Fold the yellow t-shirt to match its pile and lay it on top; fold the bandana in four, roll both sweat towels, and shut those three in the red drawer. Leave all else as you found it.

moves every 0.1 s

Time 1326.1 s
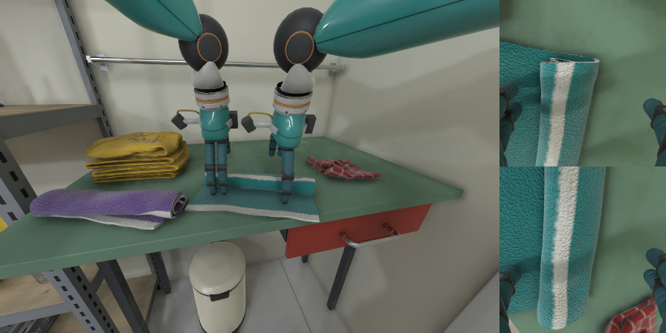C525 R520543339500595532500468595126t500428646i512571647m488571646e585473287 L484542343500596527500473596126t500572645i512428646m488429647e436448285 E500524

R500500504497500500500 L500501502498500500500
R500500504497500500500 L500501502
R500501504497500500500 L500501501499500500500
R500501504497500500500 L500500501499500500500
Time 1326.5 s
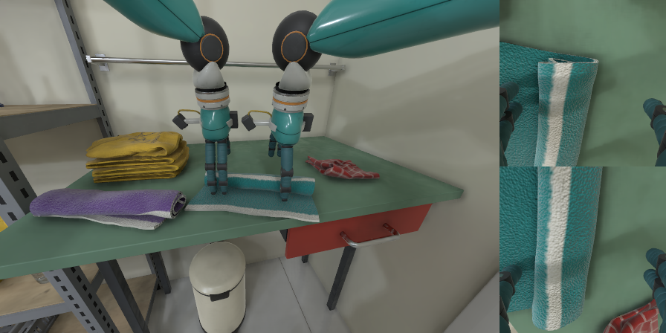C525 R520543340500596527500473596126t500428646i512571647m488571646e583473287 L484542344500597525500475597126t500572645i512428646m488429647e437449285 E500524

R500501504497500500500
R500501504496500500500 L500502500498500500500
R500502504496500500500 L500503500496500500500
R500503504495500500500 L499503501495500500500
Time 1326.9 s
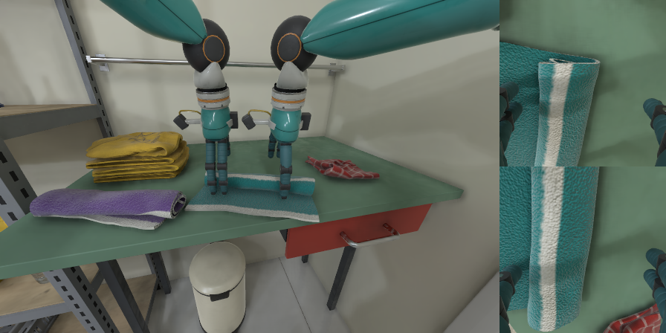C525 R520544342500598522500478598126t500428646i512571647m488571646e581474288 L484543344500598521500479598126t500572645i512428646m488429647e437451285 E500524

R500504503493500500500 L499504502494500501500
R500504502492500500500 L500505503493500501500
R499506502491500500500 L500507502491500500500e510514503
R500507502492500500500 L500507502492500500500
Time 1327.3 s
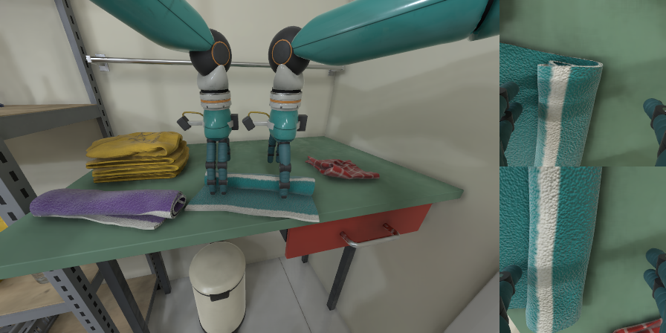C525 R519546343500600509500491600126t500428646i512571647m488571646e576476289 L484545344500600510500490600126t500572645i512428646m488429647e439456287 E500524

R500508502493500500500 L500508502493500500500
R500507501494500500500 L500507501494500500500
R500506501496500500500 L500507500496500500500
R500506500498500500500 L500506500498500500500
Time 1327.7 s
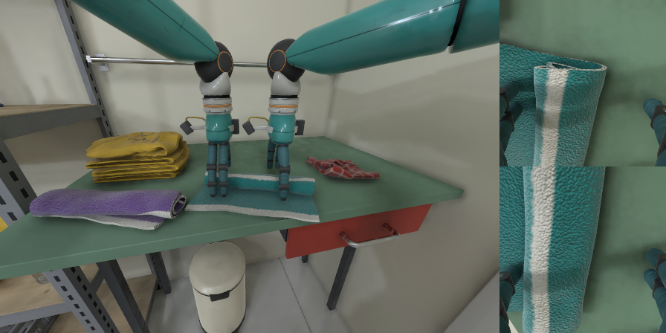C525 R520549343500600502500498600126t500428646i512571647m488571646e571478289 L484548345500600502500498600126t500572645i512428646m488429647e443462288 E500524

R500505500 L500505500
R500503500 L500503500
R500502500 L500502500
hold
hold
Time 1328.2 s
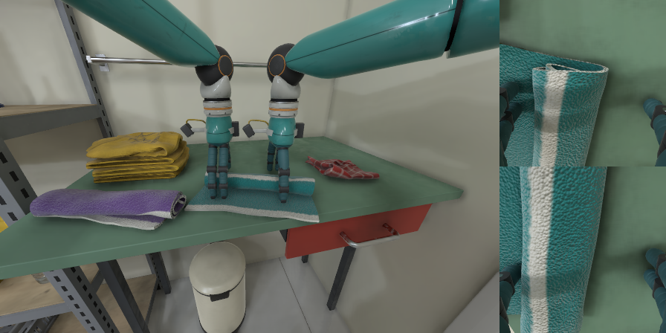C524 R520550343500600501500499600126t500428645i512571647m488571646e570479289 L484549345500600501500499600126t500572645i512428646m488429647e443464288 E500524

R500500503501500500500 L500501502501500500500i500501500
R501500505503500500500 L501501504503500500500
R501499508504500500500 L502500507504500500500
R502498511504500499500 L502499509505500500500i500502501m500502500
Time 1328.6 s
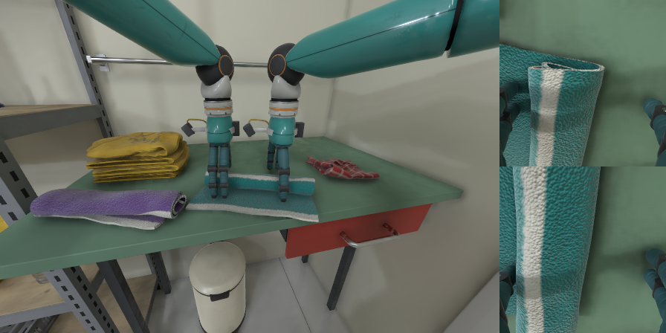C524 R520550345500600504500496600126t500426645i512571647m488571646e570479289 L484549346500600503500497600126t500572645i512428646m488427646e444464288 E500524

R502498514505500500500t500502501 L502499511506500500500
R502498515506500500500e500495501 L502498512506500500500i500503502
R503498515506500500500t500503501e500495501 L502498512506500500500m500503501
R503498515506500500500 L503498512506500500500i500504502
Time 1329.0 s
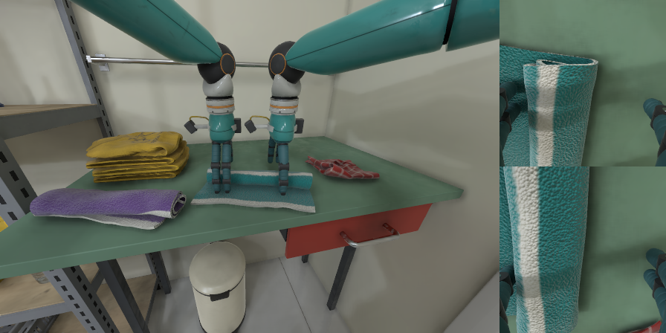C524 R521548351500599511500489599126t500426645i512571647m488571646e569478290 L485547351500599510500490599126t500572645i512427646m488428646e445463288 E500524

R502498513505500500500t500504501 L502498511506500500500i500505502
R501499510504500500500t500504501 L502499508505500500500i500505501
R501499507504500500500 L501500506m500502501
L501500504502500500500m500502501
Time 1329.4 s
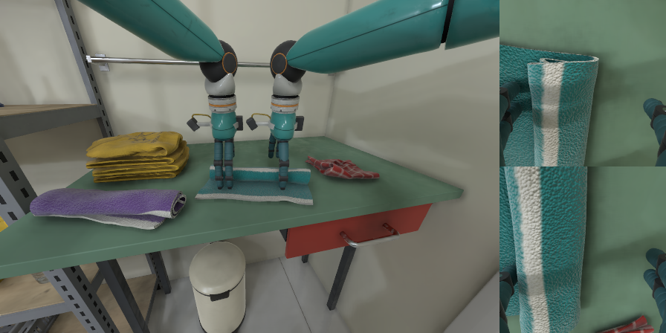C524 R521547355500599516500484599126t500428645i512571647m488571646e569477290 L486546354500599516500484599125t500572645i512430647m488429646e446463288 E500524

R501498502500500500500t500503501 L500498503501499500500m500502501
R500496500498500500500 L500496501499500500500
R499495495496500500500 L500496496496500500500
R500497490494500500500t500499500 L500497491494500500500i500499500m500499500
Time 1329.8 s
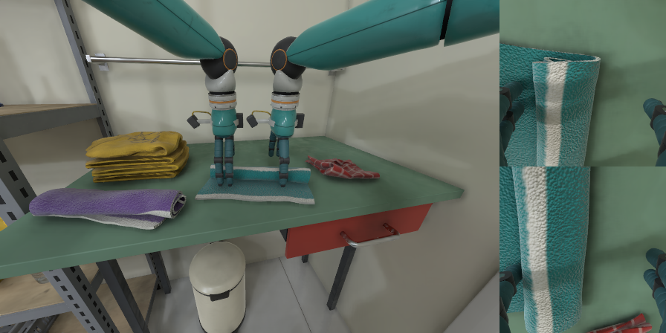C525 R521546355500599513500487599124t500430646i512571647m488571646e568477290 L486545354500599513500487599123t500572645i512432647m488431647e446463288 E500524

R500500486494500500500t500498499 L499500488494500500500i500497499
R500503484494500500500 L500503486495500500500e499498499
R501505485495500500500 L500505486495500500500m500499500e499498499
R500506486496500500500t500499500 L500505488495500500500e499500500
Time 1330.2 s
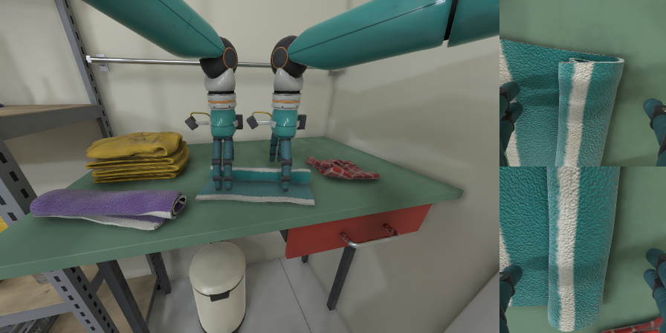C525 R522547348500600505500495600126t500429645i512571647m488571646e570477289 L486546348500600505500495600125t500572645i512429647m488429647e446463288 E500524

R500509490496500500500 L499509492
R500507496 L500507497
R500505499 L500505499
R500505499 L500505499
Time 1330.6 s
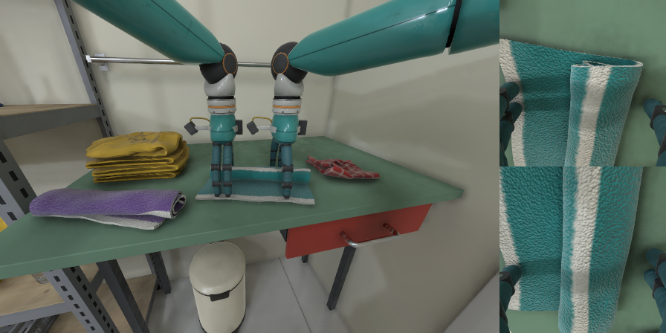C525 R522550345500600501500499600126t500428645i512571647m488571646e570479289 L486548345500600502500498600126t500572645i512429646m488429647e445464288 E500524

hold
hold
hold
R500501497t500509500i500492500m500491500 L500502497500500500500t500491500i500509500m500508499
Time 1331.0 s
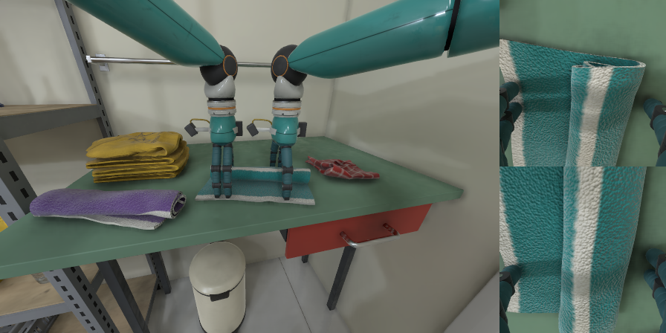C525 R522550345500600501500499600125t500428645i512571647m488571646e570479289 L486549345500600502500498600125t500571645i512429646m488429647e445464288 E500524

R500501494t500513500i500488500m500487500 L500502493499500500500t500488500i500513500m500511500
R500501494i500489500m500488500 L500502494500500500500t500489500i500512500m500511500
R500501496t500509500i500489500m500488500 L500501496t500493500i500513500m500512500
R500501497t500507500i500489500m500488500 L500501497502500500500t500495500i500513501m500512500
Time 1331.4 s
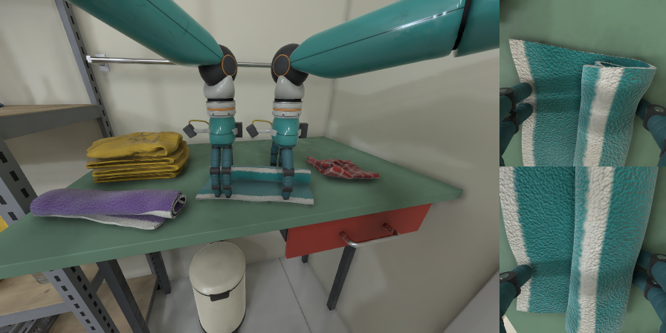C524 R521550343500600501500499600098t500440645i512555647m488554647e572479289 L486549342500600501500499600098t500558646i512443646m488442646e444463288 E500524

R500501497t500507501i500489500m500488500 L500501498t500496500i500514501m500513500
R500501497501500500500t500508501i500489500m500488500 L500501497502500500500t500495500i500513501m500513501
R500500497502500500500t500509500i500489500m500489500 L499500497503500500500t500493499i500512500m500512500
R500500497502500500500t500509500i500495500m500495500 L499500497504500500500t500492500i500505500m500505500
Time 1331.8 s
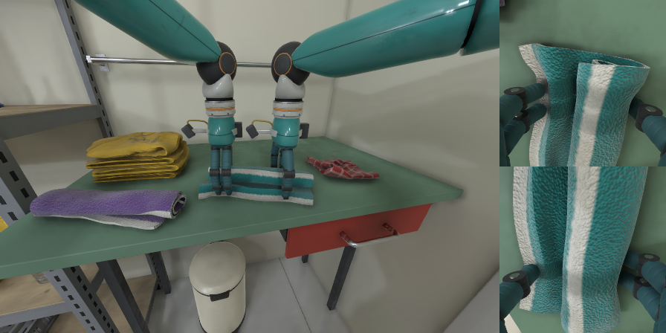C524 R521550341500600502500498600076t500448645i512542647m488541647e574479289 L486549341500600504500496600078t500551645i512456646m488456646e442461288 E500524

R500500497503500500500t500510500i500495500m500496500 L500500497504500500500t500492500i500505500m500505500
R500500497504500500500t500510500i500496500 L500500497505500500500t500491500
R501500496504500500500t500499500i500499500m500499500 L500500496505500500500t500500501i500504500m500504500
R501500496504500500500t500503500i500495499m500494499 L500499496505500500500t500496500i500508500m500508500
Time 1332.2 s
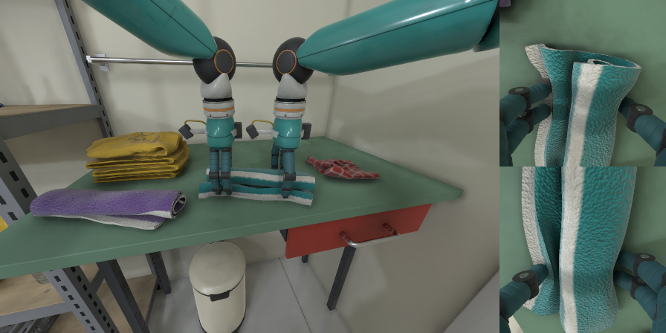C524 R522549339500600507500493600067t500455645i512540647m488539647e577478289 L486548339500599510500490599068t500545646i512460646m488460646e440457287 E500524

R501500496505500500500t500508500i500491499m500490499 L500499496505500500500t500491499i500512499m500512499
R500500495505500500500t500511499i500489499m500489499e509494498 L500499496505500500500e499487497
R500500496506500500500t500511499i500490499m500490499 L500499495505500500500t500492499i500509499m500509499
R500499496506500500500m500493500 L501499496505500500500i500506500m500506500
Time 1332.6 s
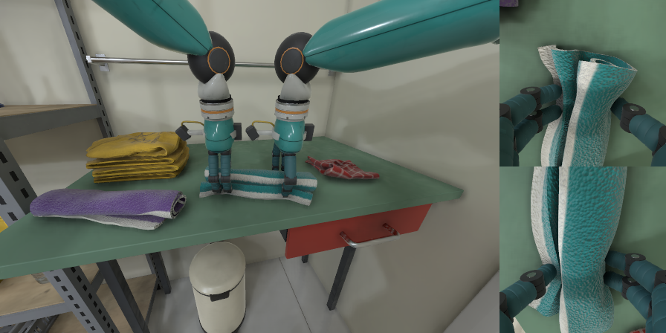C524 R521549338500599515500485599045t500466645i512528646m488527645e581476288 L486548337500598517500483598046t500535645i512472645m488472645e439452286 E500524

R500499495505500500500i500495500m500495500 L501499496505500500500
R500499496505500500500 L500499496505500500500
R500500496505500500500t500500501 L500499496503501499500i500502501m500502501
R500500496505500500500 Li500501501
